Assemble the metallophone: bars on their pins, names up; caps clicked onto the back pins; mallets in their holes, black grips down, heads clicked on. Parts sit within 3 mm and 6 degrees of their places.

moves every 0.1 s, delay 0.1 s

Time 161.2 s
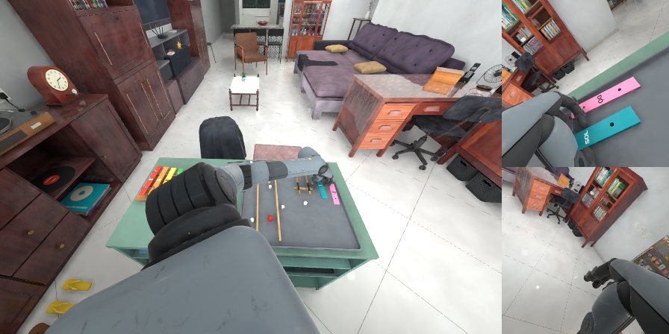C546 R619553154501600500589499546096t517487622i529606623m506607625r482607621e541569114 L587669383500600500401500485017t517477608i526431609m506456575r487460566e487601339 E562546

hold
R500500500 Lt500496500i499505500
L500501500
Lt500496500
Lt500497500i499505500
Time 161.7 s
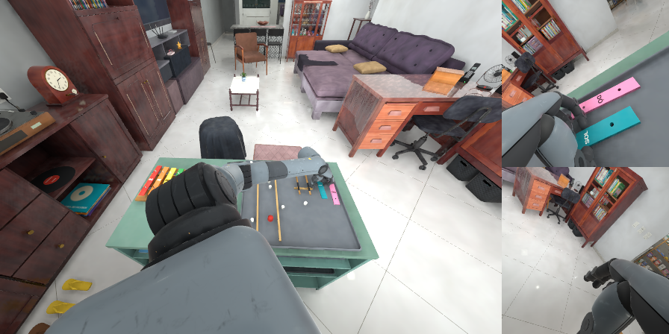C546 R619553154501600500589499546096t517487622i529606623m506607625r482607621e541569114 L587669383500600500401500485012t517474608i526434609m506456575r487460567e487601339 E562546

hold
Lt500502500i500501500
R500500501 L499501501t501500499i500502499m500500499r500500499
Lt501498498i500503498m500500497r500500497
Lt501496499i500504499
Lm500500497r500500497
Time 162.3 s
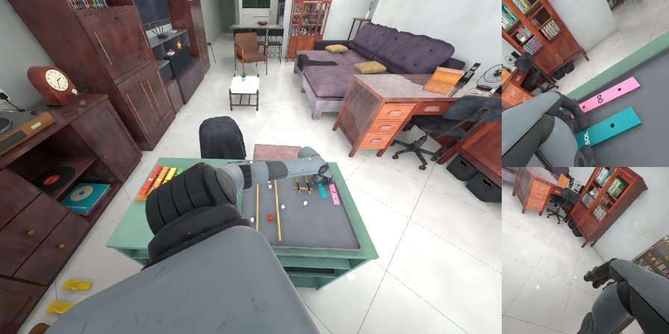C546 R619553154501600500589499546096t517487622i529606623m506607625r482607621e541569114 L587669384500600500401500485010t517473607i525436609m506456572r487460564e487601339 E562546

Li500504499m500500497r500500497
Lt500497499m500500497
R500499500 Lr500499498
hold
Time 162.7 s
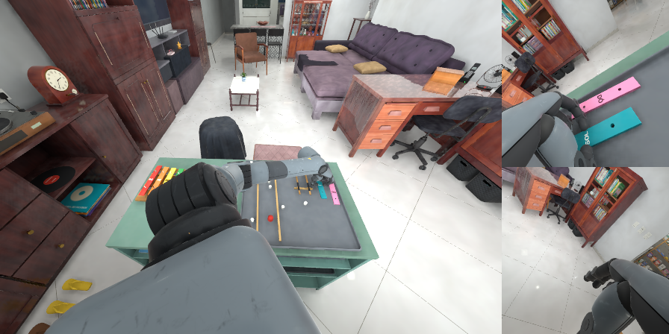C546 R619553154501600500589499546096t517487622i529606623m506607625r482607621e541569114 L587669384500600500401500485010t517473607i525436609m506456569r487459561e487601339 E562546

R500500500 L500499500
L500496500
L501493500
L501490500t501496499i500506498m500500499
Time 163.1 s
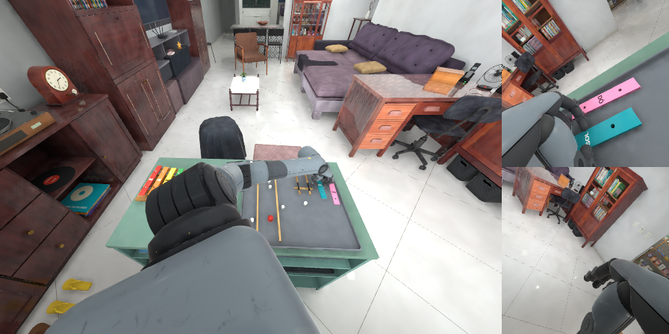C546 R619553154501600500589499546096t517487622i529606623m506607625r482607621e540569114 L587668383500600500401500485010t517473608i525437609m506456569r487459560e487601339 E562546

L500489500t501495498i500506497m500500498r500500499
L500490500t501494498i500507497m500500497r500499498e496495505
L500492500t501493498r500499498
Lm500499498r500499498
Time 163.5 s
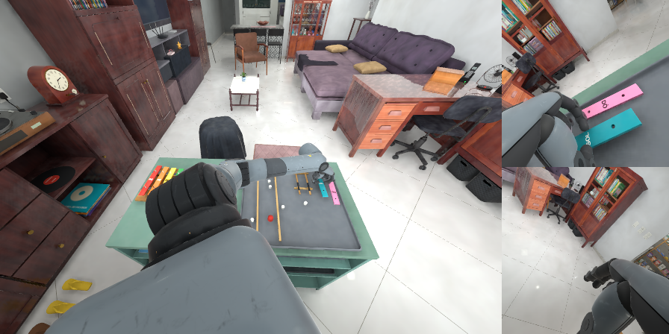C546 R619553154501600500589499546096t517487622i529606623m506607625r482607621e541569114 L587664384500600500401500485010t517473608i525437609m506456566r487458559e485600340 E562546

hold
hold
hold
L500493499
L497486498
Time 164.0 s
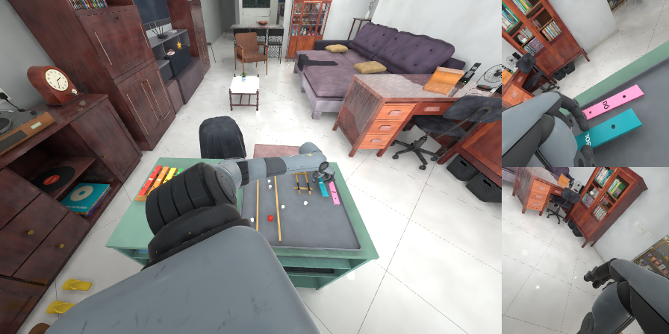C546 R619553154501600500589499546096t517487622i529606623m506607625r482607621e541569114 L586664383500600500401500485010t517473608i525437609m506455565r486457557e485599341 E562546

L488483494
L477485490
L465489484
L457494480
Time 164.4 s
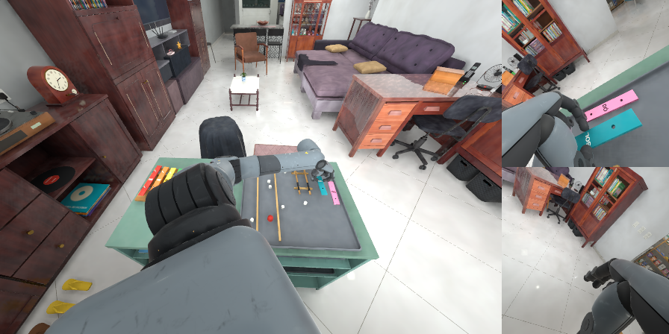C546 R619553154501600500589499546096t517487622i529606623m506607625r482607621e540569114 L581657381500600500401500485010t517473608i525437609m506455565r486457557e476598342 E562546

L454497477
L452498476
L453498476500501500500
L453498476
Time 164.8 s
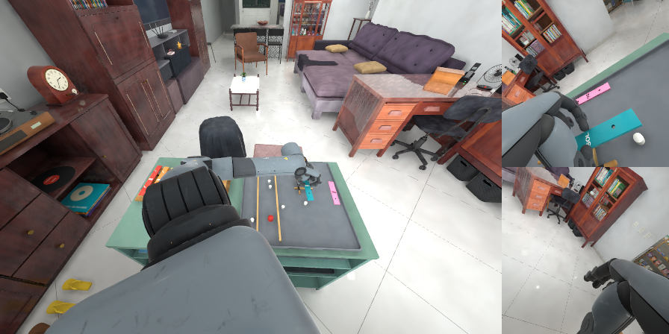C546 R619553154501600500589499546096t517487622i529606623m506607625r482607621e541568114 L559655370500600500401500486010t517473608i525437609m506455565r486457557e449594338 E562546

L452498477
L451498478
L450498479
L450498479499501501500
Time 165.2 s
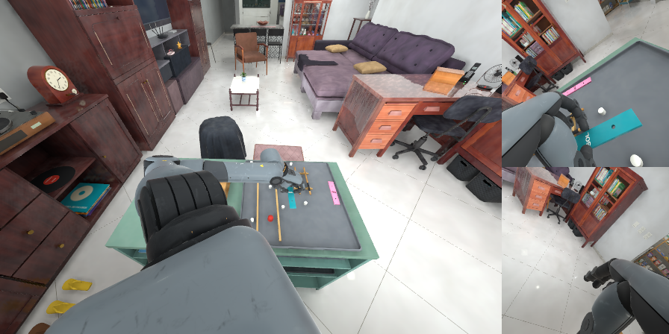C546 R619553154501600500589499546096t517487622i529606623m506607625r482607621e541568114 L541654361501600501401501486010t517473608i525437609m506455565r486457557e433588332 E562546

L450498481
L450499483e465474469
L449499485
L448498486e471473464
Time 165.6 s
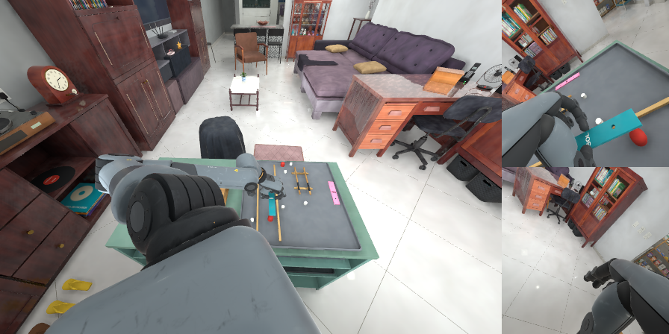C546 R619553154501600500589499546096t517487622i529606623m506607625r482607621e540569114 L516654352500600500401500487010t517473608i525437609m506455565r486457557e413573316 E562546

L448498489e474482456
L447498492500501501500e480495448
L447498495e487512437
L447498499e497525435
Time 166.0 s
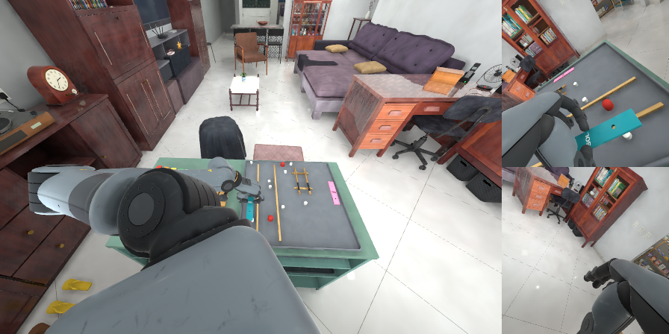C546 R619553154501600500589499546096t517487622i529606623m506607625r482607621e541569114 L496653348500600500401500488010t517473608i525437609m506455565r486457557e405569300 E562546

L447498503499501500500e503522447
L448498509e506517465
L450498517499501501500e509521479
L453499523e513529491
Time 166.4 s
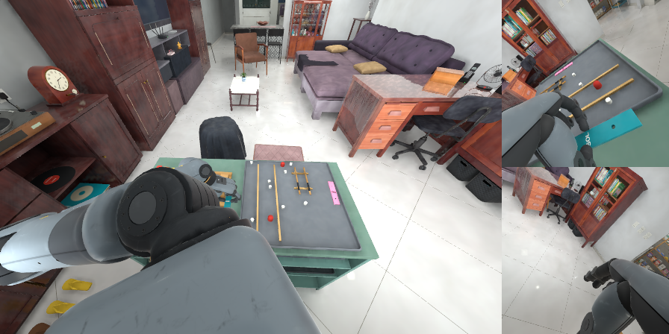C546 R619553154501600500589499546096t517487622i529606623m506607625r482607621e541569115 L470651351500600500401500489010t517473608i525437609m506455565r486457557e406580276 E562546

L455499527e516533501
L456499529499501501500e518534510
L456499529e517529518
L457499530e509515525
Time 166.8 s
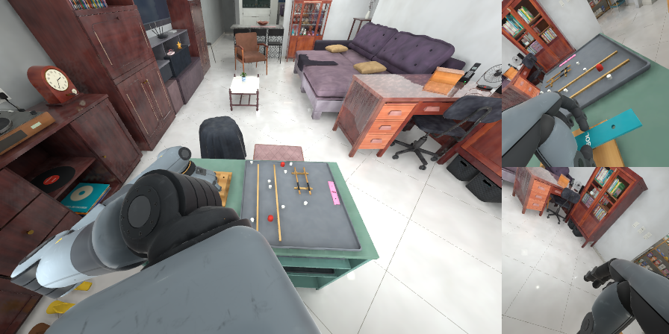C546 R619553154501600500589499546096t517487622i529606623m506607625r482607621e541569114 L449650363499600500400499490010t517473608i525437609m506455565r486457557e413593278 E562546

L457498530
L456498530499501501500
L459498529
L462499527
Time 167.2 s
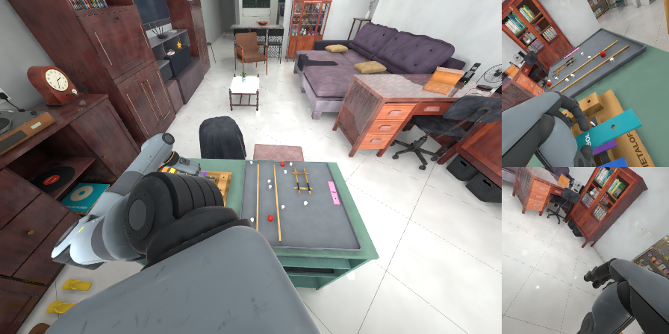C546 R619553154501600500589499546096t517487622i529606623m506607625r482607621e541569114 L432649374499600499400498491010t517473608i525437609m506455565r486457557e413593288 E562546

L469504522
L478509516
L487511508
L495510503
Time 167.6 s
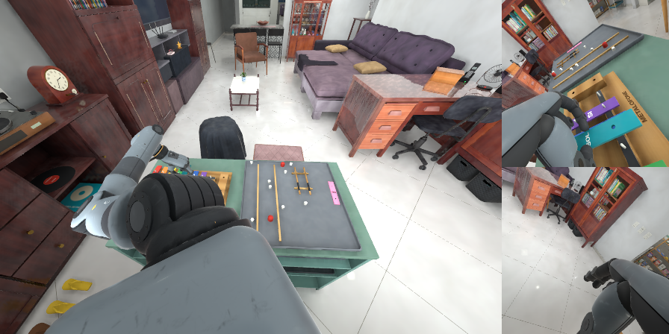C546 R619553154501600500589499546096t517487622i529606623m506607625r482607621e541569114 L418652384499600498400498491010t517473608i525437609m506455565r486457557e414590303 E562546

L499506500
hold
L500500500500500501500
hold
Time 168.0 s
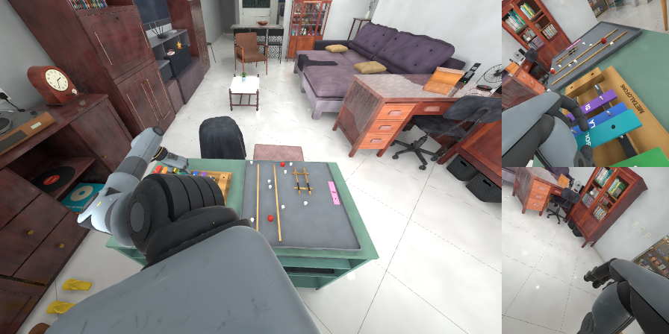C546 R619553154501600500589499546096t517487622i529606623m506607625r482607621e541569114 L417654385498600499400498491010t517473608i525437609m506455565r486457557e415591303 E562546

L500500500
L499504500500500501500
L498507501501501502500
L499507501
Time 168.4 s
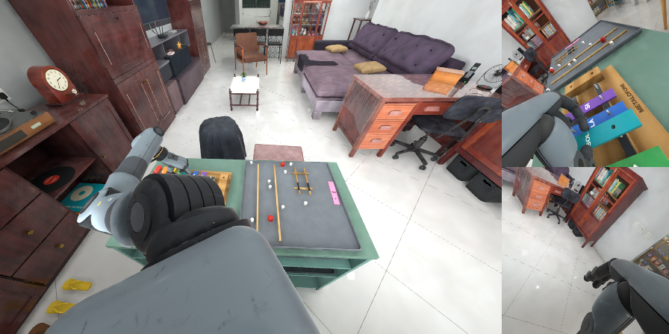C546 R619553154501600500589499546096t517487622i529606623m506607625r482607621e541569114 L417655385497600498400497491010t517473608i525437609m506455565r486457557e415591303 E562546

L500506500500500500500
L500507500
L500508500
L500508500
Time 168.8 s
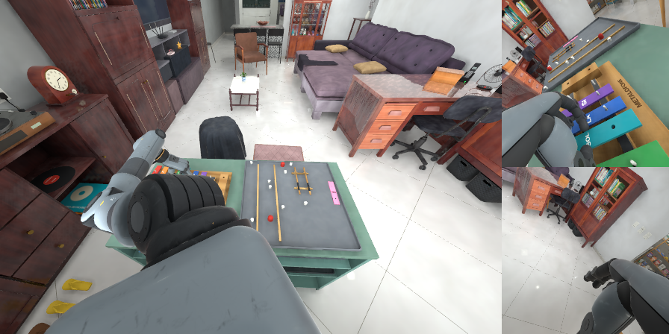C546 R619553154501600500589499546096t517487622i529606623m506607625r482607621e541569114 L417658385496600499400496492010t517473608i525437609m506455565r486457557e416592304 E562546

L500507500
L500504500
hold
hold
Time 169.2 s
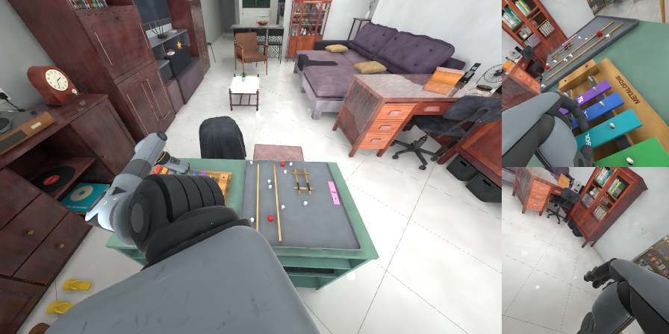C546 R619553154501600500589499546096t517487622i529606623m506607625r482607621e541569114 L417661385496600499400496492010t517473608i525437609m506455565r486457557e417593305 E562546

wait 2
Lt501494498i500505498m500500499r500500499
Lt500498499i500502499
Lt500501500i500499500m500500501r500500501
Lt500502500m500500501r500500501
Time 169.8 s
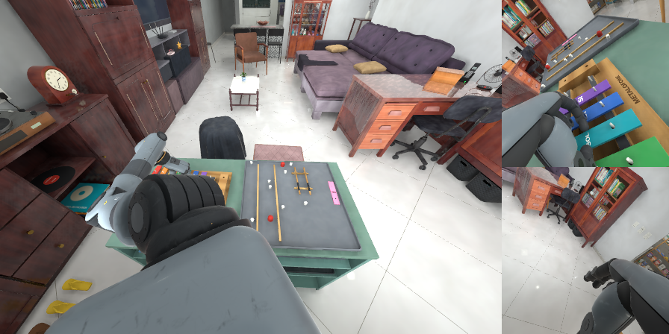C546 R619553154501600500589499546096t517487622i529606623m506607625r482607621e541569114 L417661385496600499400496492010t517473608i525437609m506455564r486457557e417593305 E562546

Lt500503500i500497500
Li500495500m500501504r500501503
Lt500501500m500500506r500502506
Li500498500m500500506r500502507
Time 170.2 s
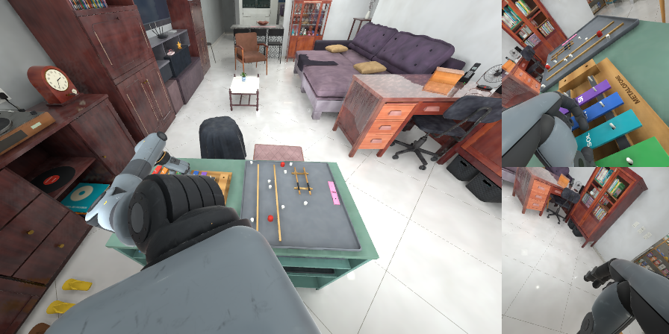C546 R619553154501600500589499546096t517487622i529606623m506607625r482607621e541569114 L417661385496600499400496492014t517476608i526434609m506456566r487458558e417593305 E562546

Lm500500505
Lm500501504r500500503
Lt501499499
L500494500r500500501
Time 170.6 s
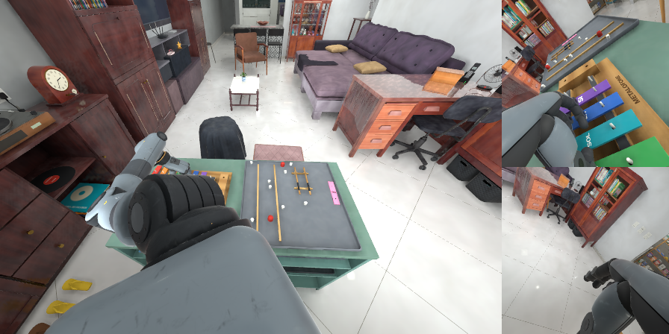C546 R619553154501600500589499546096t517487622i529606623m506607625r482607621e541569114 L417661385496600499400496492015t517476608i526432609m506456574r487459566e417593305 E562546

L501486500
L503479500
L507474501500498500500
L520474502500495500500
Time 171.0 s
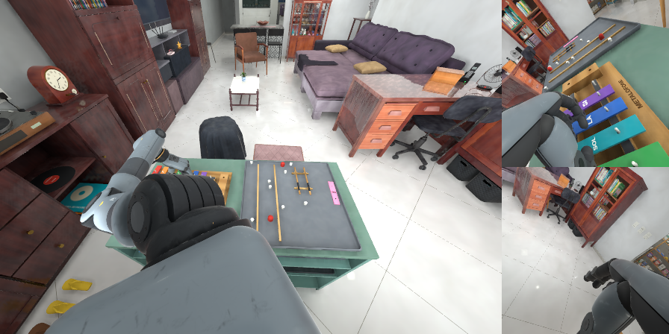C546 R619553154501600500589499546096t517487622i529606623m506607625r482607621e541569114 L417656385496600499400496492014t517475607i526432609m506457574r487460566e415591303 E562546

L535478503500493500500
L545487504499490500500
L551496505499489500500
L555501505500488499500
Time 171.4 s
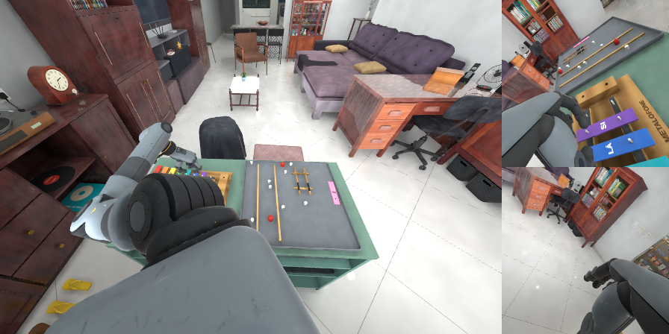C546 R619553154501600500589499546096t517487622i529606623m506607625r482607621e541569114 L431646386495600499402495481014t517475607i526432609m506457574r487460566e414592298 E562546

L555502505500488499500
L554502505500488500500
L555502504500488500500
L554502504501488500500
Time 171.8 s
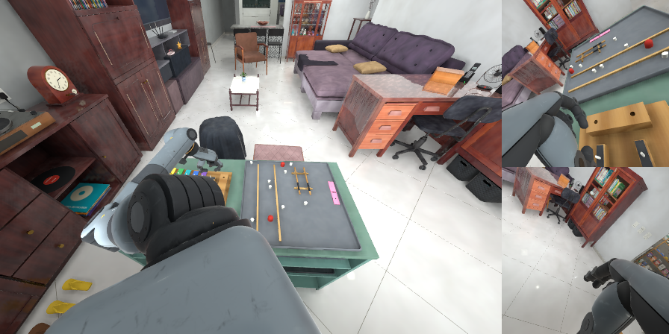C546 R619553154501600500589499546096t517487622i529606623m506607625r482607621e541569114 L458647388496600497408495462014t517475607i526432609m506457574r487460566e419599297 E562546

L554502504501488499500
L555502503500488499500
L555503502500488500500
L555503501500488500500
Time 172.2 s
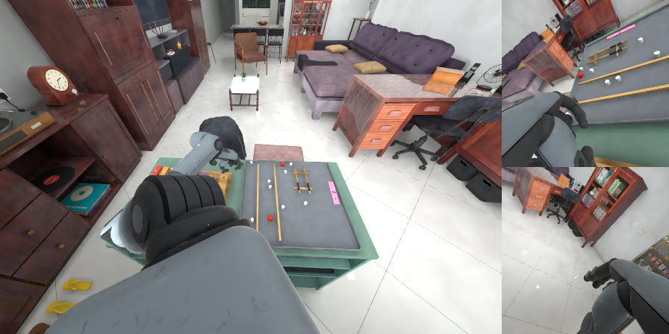C546 R619553154501600500589499546096t517487622i529606623m506607625r482607621e541569114 L482648390497600497416496445014t517475607i526432609m506457574r487460566e426605300 E562546

L554502501500488500500
L555502500501488500500
L554502499501488500500
L554502498501487500500
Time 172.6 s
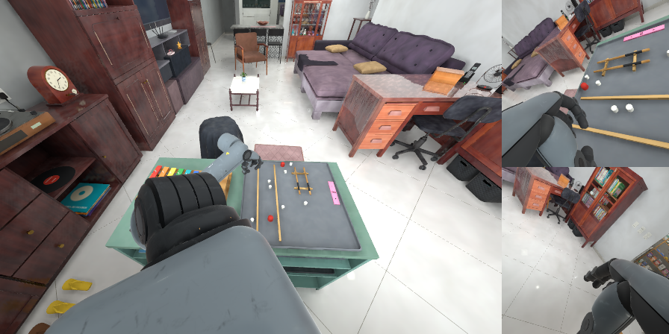C546 R619553154501600500589499546096t517487622i529606623m506607625r482607621e541569114 L503649390497600497426496433014t517475607i526432609m506457574r487460566e435611303 E562546

L554502496500487500500
L555503495500488500500
L554503493501488500500
L553502491501487500500
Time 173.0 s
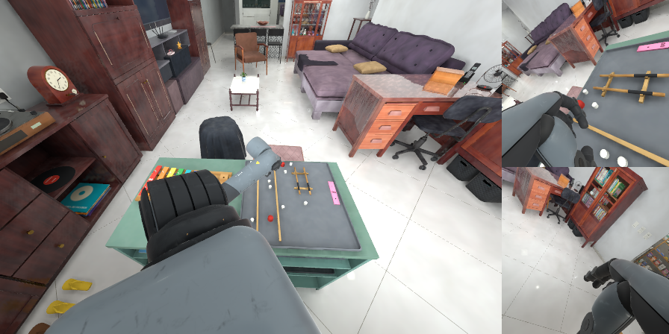C546 R619553154501600500589499546096t517487622i529606623m506607625r482607621e540569114 L530650388498600497442496418014t517475607i526432609m506457574r487460566e456620308 E562546

L553502489501487500500
L553502488501487500500
L553502487501487500500
L553502487501488500500
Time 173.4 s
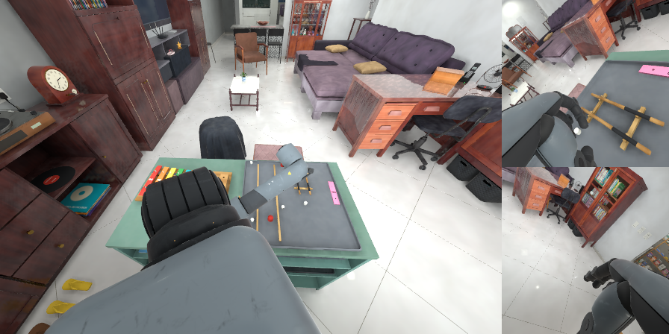C546 R619553154501600500589499546096t517487622i529606623m506607625r482607621e541569114 L550651383499600497458497409014t517475607i526432609m506457574r487460566e471622309 E562546

L554503487501488500500
L553503487501487500500
L553502487501487500500e544488506
L550502488501488500500e540484510
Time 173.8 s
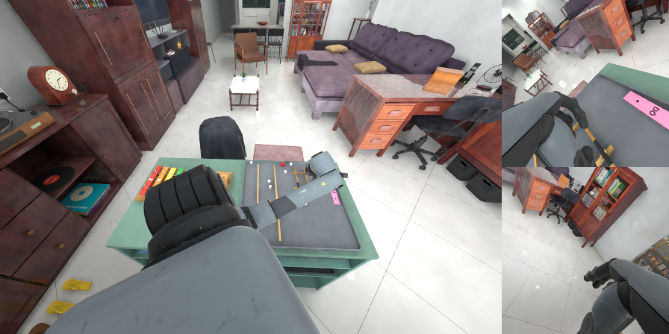C546 R619553154501600500589499546096t517487622i529606623m506607625r482607621e540569114 L574652378499600498476498403014t517475607i526432609m506457574r487460566e492621309 E562546

L546504489501489500500e538482510
L537509491501491499500e531483508
L526513494501493499500e523487504
L513514497
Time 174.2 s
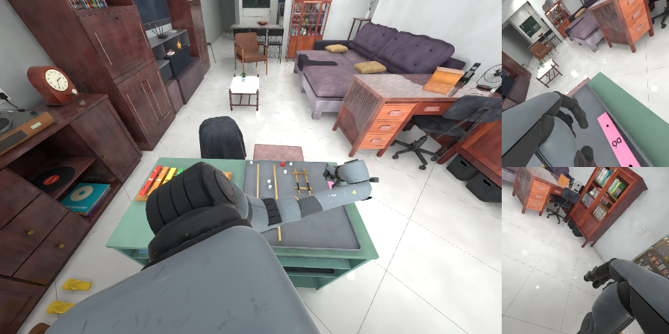C546 R619553154501600500589499546096t517487622i529606623m506607625r482607621e540569114 L595655373499600500494500400014t517475607i526432609m506457574r487460566e511612313 E562546

L504512499
R499499501
L500502500500500500500
hold
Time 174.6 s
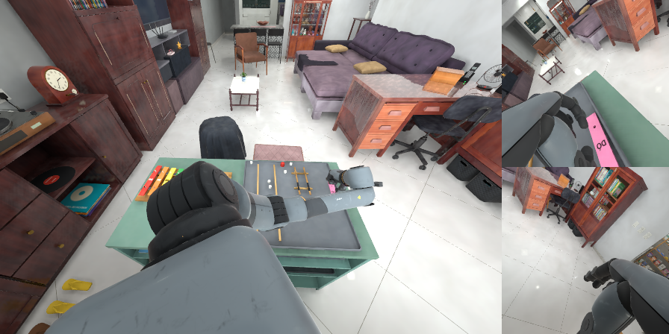C546 R619553154501600500589499546096t517487622i529606623m506607625r482607621e541569114 L598659372500600500495500400014t517475607i526432609m506457574r487460566e512612313 E562546

R500500499
hold
Lt499505505i501492503m500499505r500500501
Lt499521514i502472507m500487524r500498515
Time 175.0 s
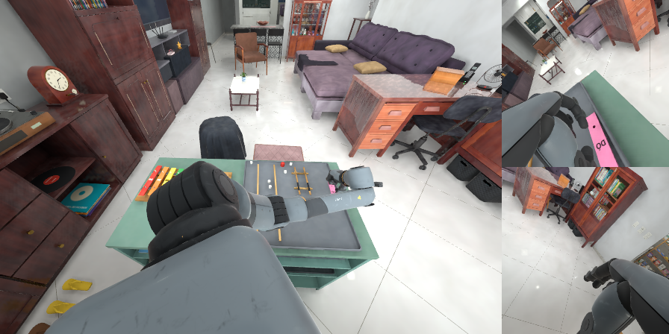C546 R619553154501600500589499546096t517487622i529606623m506607625r482607621e540569114 L598659372500600500496500400014t517475607i526432609m506457574r487460566e512612312 E562546

Lt499541511i504455503m500453539r499474542
Lt500550496i504456495m500423527r495438544
Lt501540486i503467490m500428506r493414517
hold
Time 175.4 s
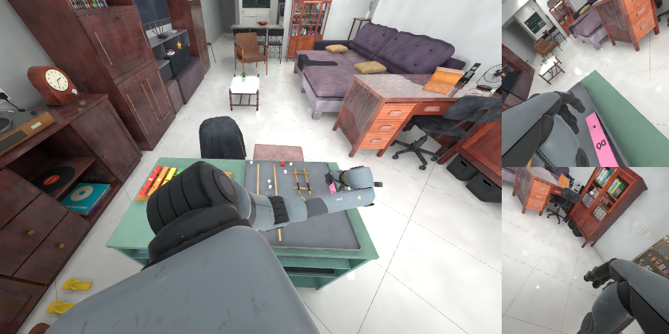C546 R619553154501600500589499546096t517487622i529606623m506607625r482607621e540569114 L598659372500600500496500400096t516514620i530388614m506411616r485434610e512612312 E562546

hold
Lt500504495r499492495
Li500499499m500499499
Lm500499499
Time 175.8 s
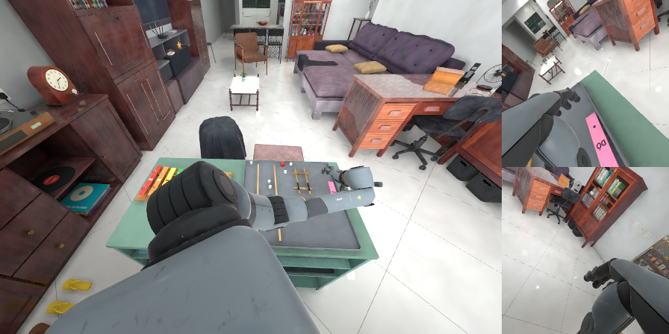C546 R619553154501600500589499546096t517487622i529606623m506607625r482607621e540569114 L598659372500600500496500400096t517537606i532370606m506369608r480370604e512612312 E562546

L500503500500500501500
L500507499500500503500e503496504
L500512499500500505500e504494507
L499515499500500506500e507494505
L499514499500500504500
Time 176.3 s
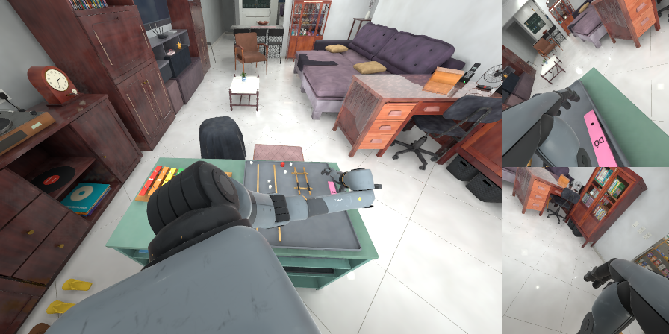C546 R619553154501600500589499546096t517487622i529606623m506607625r482607621e541569114 L597663372494600500496500400096t517537606i532370606m506369607r480370604e515609314 E562546

L499512499500500502500
R500500500 L500509500
L500507500
L500505500
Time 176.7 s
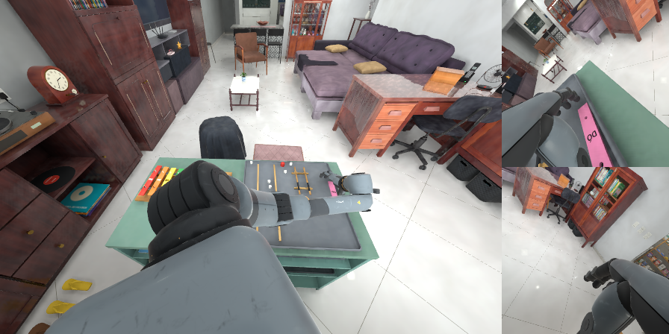C546 R619553154501600500589499546096t517487622i529606623m506607625r482607621e541569114 L597667372491600500496500400096t517537606i532370606m506369607r480370604e516609314 E562546

hold
hold
hold
L500499500t500494504i499506505m500506505r501505505
L500498500t500492508i499511509m500511509r501511509
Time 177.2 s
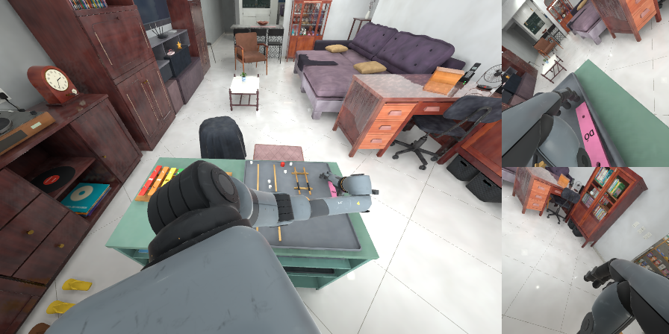C546 R619553154501600500589499546096t517487622i529606623m506607625r482607621e541569114 L597668372491600500496500400096t517537606i532370606m506369607r480370604e516609314 E562546

Lt500488510i499512510m500512510r501512510
Li500501501m500501501r501506504
Lt500496503i500502501m500503501r500504503
L499502499t500497502i500503501m500502500
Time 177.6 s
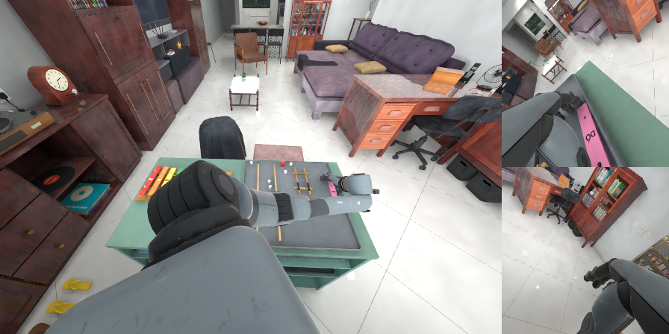C546 R619553154501600500589499546096t517487622i529606623m506607625r482607621e541569114 L597668372491600501496500400096t517526615i531378614m506377615r481381614e516609314 E562546

L496502500i500503501
L491502500t500497501
L488502501t499497501m500502501
L488502502
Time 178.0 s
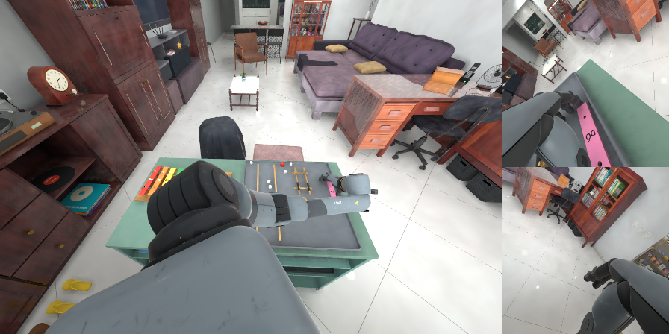C546 R619553154501600500589499546096t517487622i529606623m506607625r482607621e540569114 L595668371491600501495500400096t517526616i531379614m506378615r481383615e513611314 E562546

L488502502t499496502i500503502m500502501r500501500
R500500501 L487502501
L487502501
L488502501
